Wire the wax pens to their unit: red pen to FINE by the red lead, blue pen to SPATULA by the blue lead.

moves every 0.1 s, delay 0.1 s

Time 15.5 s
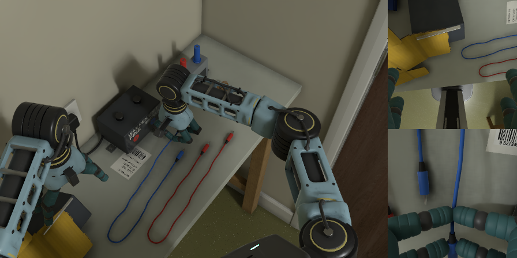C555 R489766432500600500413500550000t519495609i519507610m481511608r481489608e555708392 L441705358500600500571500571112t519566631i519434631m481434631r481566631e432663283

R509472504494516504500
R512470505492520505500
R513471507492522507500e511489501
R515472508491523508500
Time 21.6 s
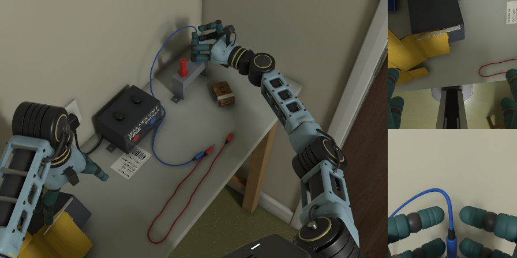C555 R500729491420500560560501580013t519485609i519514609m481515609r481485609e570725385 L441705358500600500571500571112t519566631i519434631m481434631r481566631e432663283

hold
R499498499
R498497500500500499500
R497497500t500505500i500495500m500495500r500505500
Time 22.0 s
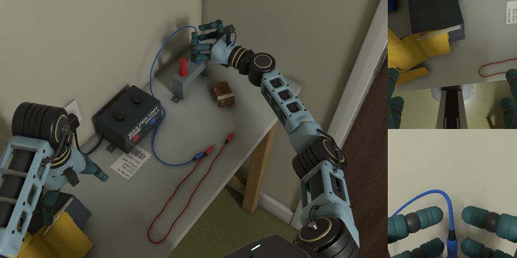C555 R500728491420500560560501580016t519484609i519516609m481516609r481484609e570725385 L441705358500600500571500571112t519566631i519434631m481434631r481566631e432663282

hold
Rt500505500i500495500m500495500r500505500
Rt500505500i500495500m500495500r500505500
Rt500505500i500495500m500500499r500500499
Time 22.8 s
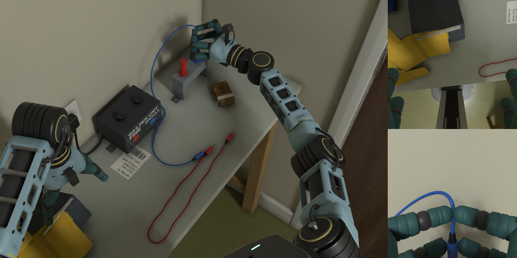C555 R500728492420500560560500580000t519493611i519508611m481513610r481487609e569725386 L441705358500600500571500571112t519566631i519434631m481434631r481566631e432663282

Rt500509492i500486488m500486490r500514491
Rt500513486i500480479m500480482r500520483
Rt500514486i500479478m500479480r500520482
Rt500513488i500481480
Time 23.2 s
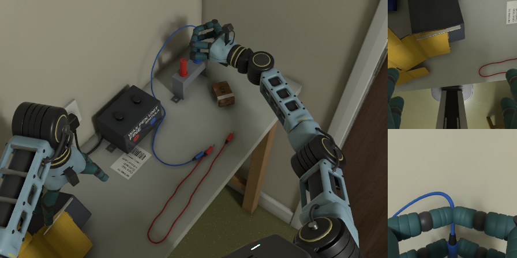C555 R500728492420500560560500580000t519496608i519506608m481510609r481490608e569725386 L441705358500600500571500571112t519566631i519434631m481434631r481566631e432663282

Ri500481481
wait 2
R500501498
R500504498
R500507498
R499510498
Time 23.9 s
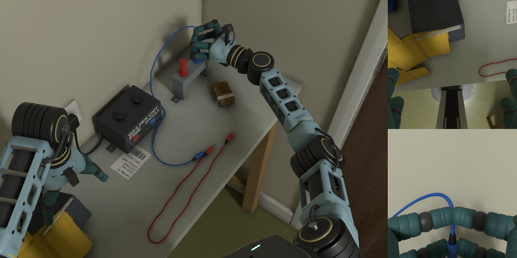C555 R500728492420500560560500580000t519496608i519505608m481510609r481490608e569725386 L441705358500600500571500571112t519566631i519434631m481434631r481566631e432663282

R499511499
R499511500
hold
hold
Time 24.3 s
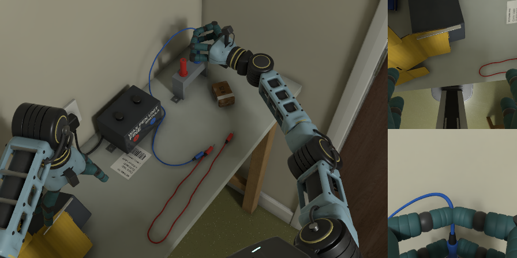C555 R500730492420500560560500580000t519496608i519505608m481510609r481490608e568725386 L441705358500600500571500571112t519566631i519434631m481434631r481566631e432663283

hold
hold
R500502499
R500499498t500512489m500480481r500519483
R500498498t500507493i500488488m500486487r500514488
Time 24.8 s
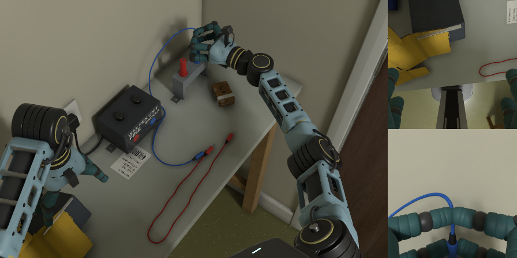C555 R499730492420501560560500580000t519496608i519505608m481510609r481490608e567725386 L441705358500600500571500571112t519566631i519434631m481434631r481566631e432663283

Rt500495499i500501497m500498496r500502497
Rt500487501i500512501m500507500r500493501
Rt500486502i500514502m500509501r500491502
Rt500487502i500513502m500509501r500491502
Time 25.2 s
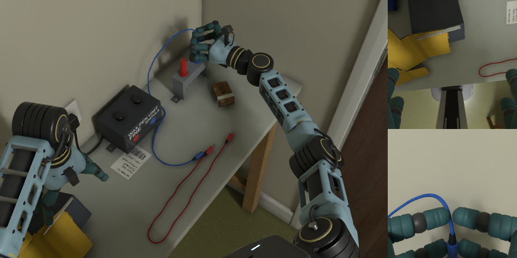C555 R500730492420501560560500580007t519488608i519511608m481513608r481487608e569725386 L441705358500600500571500571112t519566631i519434631m481434631r481566631e432663283

Rt500492501i500506501m500504501r500493501
Rt500495501i500501500m500501500r500498500
R501499496t500501500r500501500
R507499492t500503500
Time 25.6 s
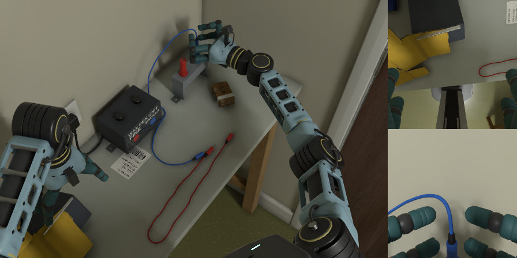C555 R499729492420500560560500580026t519478609i519519609m481519609r481479609e569725386 L441705358500600500571500571112t519566631i519434631m481434631r481566631e432663282

R514500487t500504500
R519500481
R522499476t500501500
R522499473498498496500
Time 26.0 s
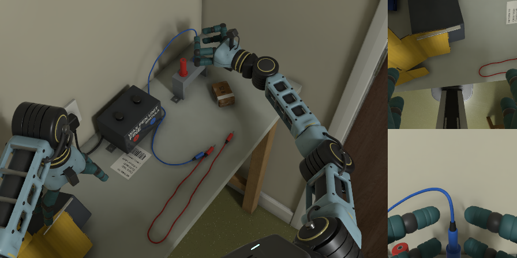C555 R504730488420501560560500580021t519481609i519519609m481519609r481481609e574727384 L441705358500600500571500571112t519566631i519434631m481434631r481566631e432663283

R520499471495494492500
R517500470491491487500
R515501468489488484500
R513502467488487481500
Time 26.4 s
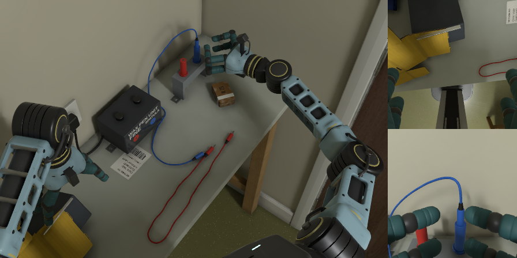C555 R510730480418511556556500583021t519481609i519519609m481519609r481481609e588723380 L441705358500600500571500571112t519566631i519434631m481434631r481566631e432663283

R512503467488486480500
R510504467489486479500
R509505467490486479500
R507505466491486478500
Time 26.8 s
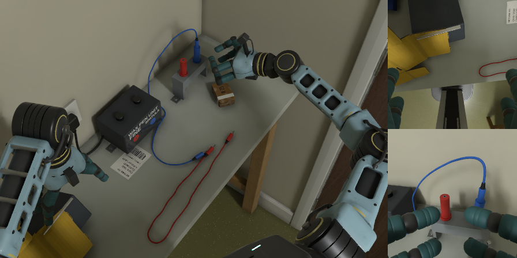C555 R513732469415534541543500590021t519481609i519519609m481519609r481481609e596710380 L441705358500600500571500571112t519566631i519434631m481434631r481566631e432663283

R505505466491486478500
R502506466492485478500
R501506467493485478500
R499507467494485478500
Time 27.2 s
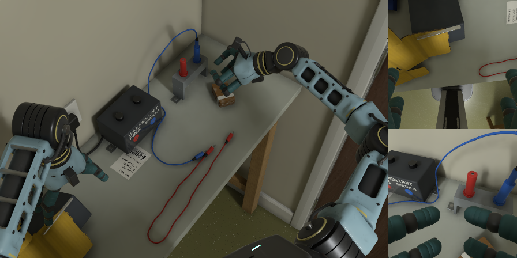C555 R514735459421556524529499596021t519481609i519519609m481519609r481481609e598704380 L441705358500600500571500571112t519566631i519434631m481434631r481566631e432663283

R497507467495485478500
R496508467496485478500
R494509467497484478500
R493509468498483478500
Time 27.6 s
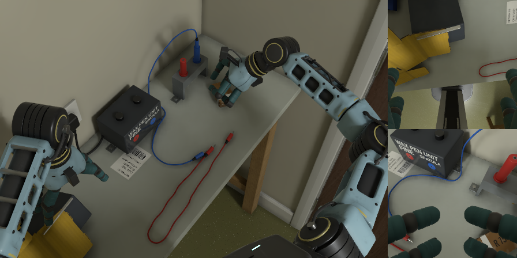C555 R513738448434574509513499599021t519481609i519519609m481519609r481481609e595705381 L441705358500600500571500571112t519566631i519434631m481434631r481566631e432663283

R491510468499483479500
R490510468500483479500
R490511469501483480500
R489512469502482481500
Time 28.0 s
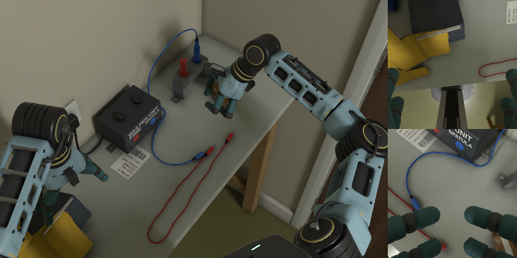C555 R511742439452588498494500600021t519481609i519519609m481519609r481481609e590708384 L441705358500600500571500571112t519566631i519434631m481434631r481566631e432663283

R489513470503481481500
R488515470503481482500
R488516471504480482500
R488518472505480483500e479506506
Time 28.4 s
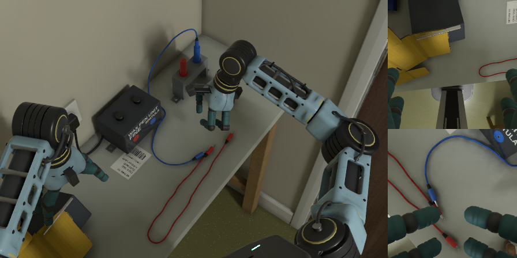C555 R508746430469595493476499597021t519481609i519519609m481519609r481481609e583710387 L441705358500600500571500571112t519566631i519434631m481434631r481566631e432663283

R489520474506479484500e481505505
R489523476507479486500
R490525479507478487500
R493525484506480489500
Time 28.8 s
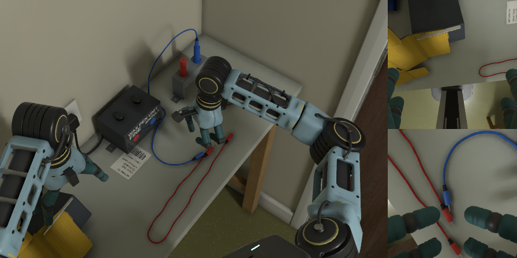C555 R505754422490599495453500588021t519481609i519519609m481519609r481481609e577712388 L441705358500600500571500571112t519566631i519434631m481434631r481566631e432663283

R495523489505482491500
R498517493504488494500
R499509496
hold
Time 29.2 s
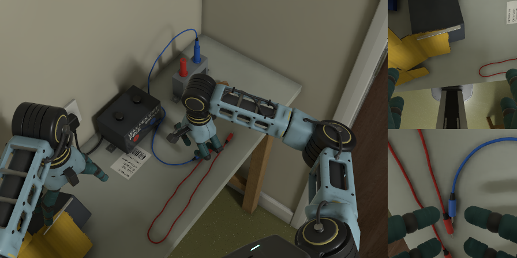C555 R503761419500600500437500578021t519481609i519519609m481519609r481481609e573715389 L441705358500600500571500571112t519566631i519434631m481434631r481566631e432663283

hold
hold
R493500495499502502500t500505500i500495500m500495500r500505500
R486502491498505503500
R481504488497509505500t500505500i500495500m500495500r500505500
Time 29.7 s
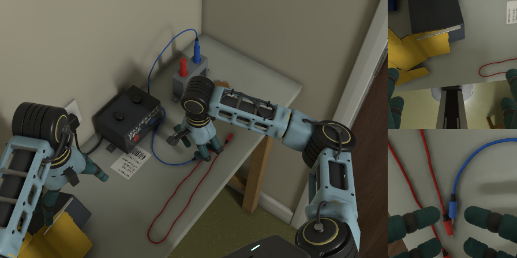C555 R503761418500600500437500577019t519482609i519518609m481518609r481482609e573715389 L441705358500600500571500571112t519566631i519434631m481434631r481566631e432663283

R479507487496511506500t500505500i500495500m500495500r500505500
R480510487496512506500t500505500i500495500m500495500r500505500
R482514488496512506500t500505500i500495500m500495500r500505500
R486517490497511506500t500505500i500495500m500495500r500505500
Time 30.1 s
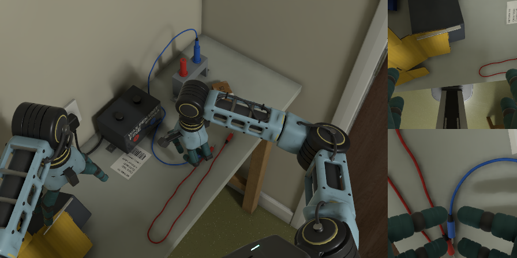C555 R497763415495600497445500584006t519489609i519511609m481512609r481488609e571717388 L441705358500600500571500571112t519566631i519434631m481434631r481566631e432663283

R490520493497509506500t500505500i500495500m500495500r500505500
R494520495498506504500i500495500m500495500r500505500
R497518497t500504497i500494496m500495496r500505496
R499513498t500503498i500497498m500497498r500503498
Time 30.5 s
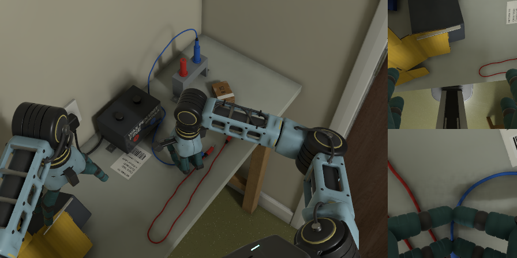C555 R493769412488599494454500589000t519494610i519507610m481507609r481493610e570720388 L441705358500600500571500571112t519566631i519434631m481434631r481566631e432663283

R499509499i500497498
R497505500i500497498
R494502502
R489500504t500507494i500489491m500490492r500510492
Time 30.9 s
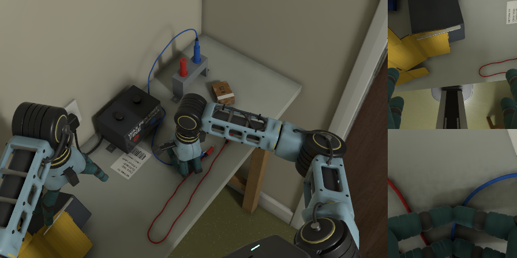C555 R492773412488599493455500589000t519495609i519507610m481506609r481494609e570721387 L441705358500600500571500571112t519566631i519434631m481434631r481566631e432663283

R486499507t500512489i500482483m500483484r500517484
R484499507t500514487i500480479m500480480r500520480
R485499507m500481480r500519480
R485499506t500513488
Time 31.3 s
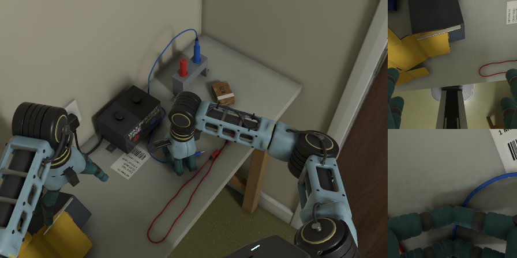C555 R488773414488599493455501589000t519496608i519505608m481505608r481495608e565722387 L441705358500600500571500571112t519566631i519434631m481434631r481566631e432663283

R487498506i500481481m500482481r500519481
R491492505t500507493i500487487m500488487r500512487
R496486502t500495498i500501496m500501496r500499496
R502480502501499499500t500487500i500512500m500512500r500488500
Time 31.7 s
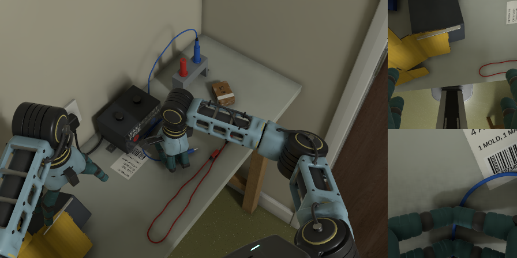C555 R484773417488599493455501589000t519496608i519505608m481505608r481495608e560722388 L441705358500600500571500571112t519566631i519434631m481434631r481566631e432663283

R507477501502498497500t500487502i500513502m500514502r500486502
R512477503503497496500m500511502r500489502
R515479504503497494500t500496501i500506501
R519483505504497494500
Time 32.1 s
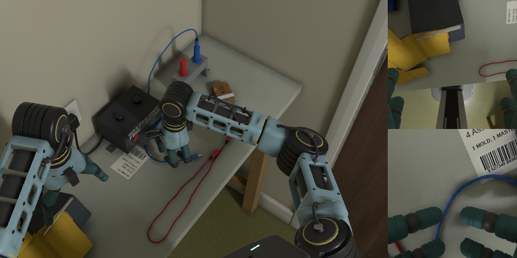C555 R485767418490599495454500589017t519483609i519516609m481517609r481483609e560720389 L441705358500600500571500571112t519566631i519434631m481434631r481566631e432663283

R521486506503496493500i500501500
R523490507503496494500
R523492507503497495500
R517496504502498496500
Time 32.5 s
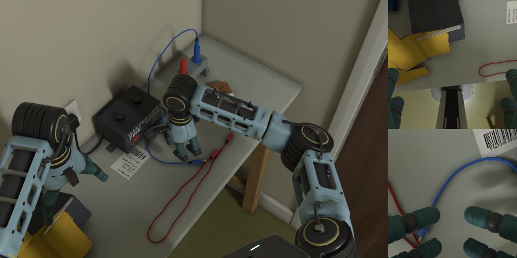C555 R492762420497600498450500587021t519482609i519518609m481519609r481481609e563718389 L441705358500600500571500571112t519566631i519434631m481434631r481566631e432663283

R510497502
hold
hold
hold
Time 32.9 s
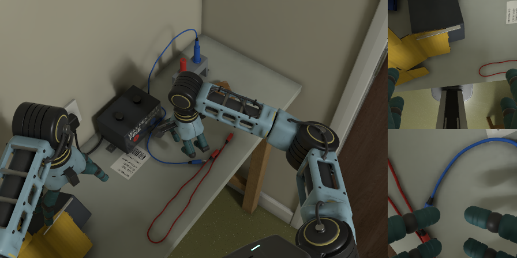C555 R496761422500600500449500586021t519482609i519519609m481519609r481481609e565717389 L441705358500600500571500571112t519566631i519434631m481434631r481566631e432663283

hold
R503493495500505500500
R506487491500510500500
R509484486501516500500e512494500
R510484483501519500500e513494500
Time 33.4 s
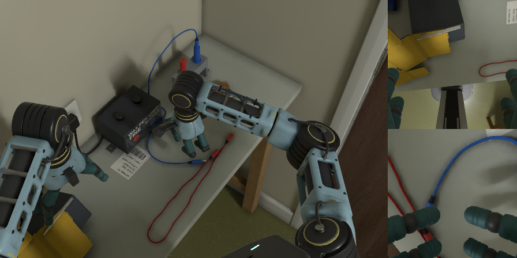C555 R497760421500600500452500588021t519482609i519519609m481519609r481481609e566716389 L441705358500600500571500571112t519566631i519434631m481434631r481566631e432663283

R511491482500521500500e514496499
R511500482500522500500
R509510486499520500500
R506516490499518500500
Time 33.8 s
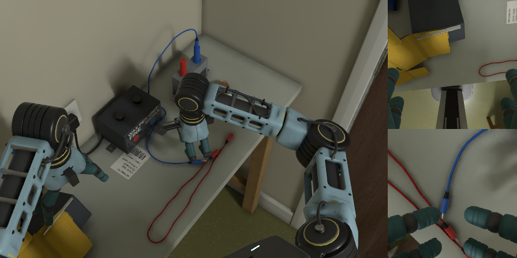C555 R500756416500600501472499596021t519482609i519519609m481519609r481481609e571715389 L441705358500600500571500571112t519566631i519434631m481434631r481566631e432663283

R503514495
R501508497500506500500
R500503498
hold
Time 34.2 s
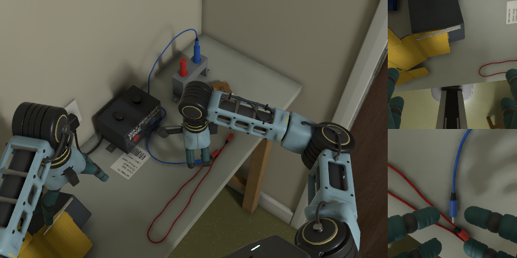C555 R502761414500600500487500599021t519482609i519519609m481519609r481481609e573716388 L441705358500600500571500571112t519566631i519434631m481434631r481566631e432663283

hold
hold
R495508499
R489516499
R485524498
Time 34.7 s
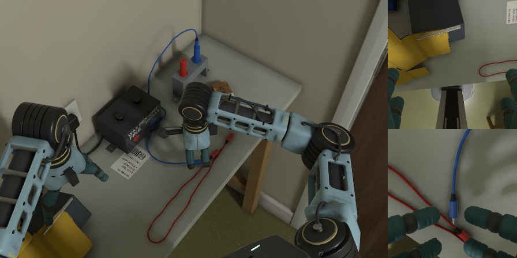C555 R501762414500600500488500599021t519482609i519519609m481519609r481481609e573716388 L441705358500600500571500571112t519566631i519434631m481434631r481566631e432663283

R486527498
R489525497
R494521498
R497516498
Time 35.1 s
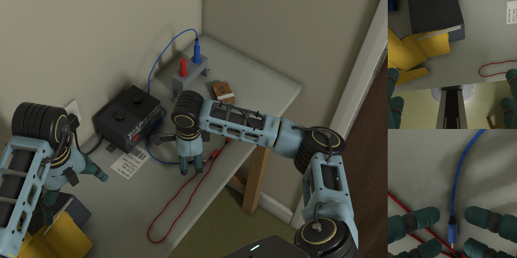C555 R497770414500600500488500599021t519482609i519519609m481519609r481481609e569720388 L441705358500600500571500571112t519566631i519434631m481434631r481566631e432663283

R499513499
R500509499
hold
hold
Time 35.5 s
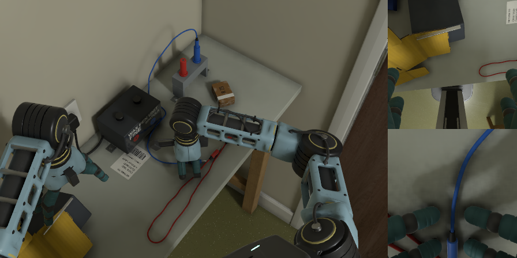C555 R496774414500600500488500599021t519482609i519518609m481519609r481481609e568722387 L441705358500600500571500571112t519566631i519434631m481434631r481566631e432663283

Rt500504501i500495501m500496501r500504501
hold
Rt500504501m500496501r500504501
Rt500505500i500495500m500495500r500505500
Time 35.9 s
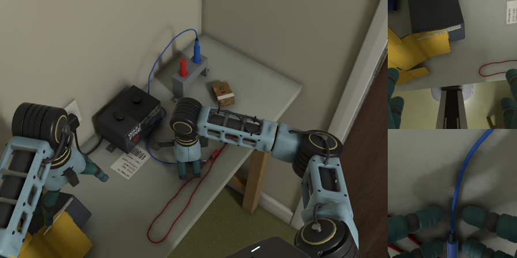C555 R496774414500600500488500599015t519485609i519515609m481516609r481484609e568722387 L441705358500600500571500571112t519566631i519434631m481434631r481566631e432663283

Rt500505500i500495500m500495500r500505500
Rt500505500i500495500m500495500r500505500
Rt500504501i500496501m500500501r500500501
Rt500504501i500496501
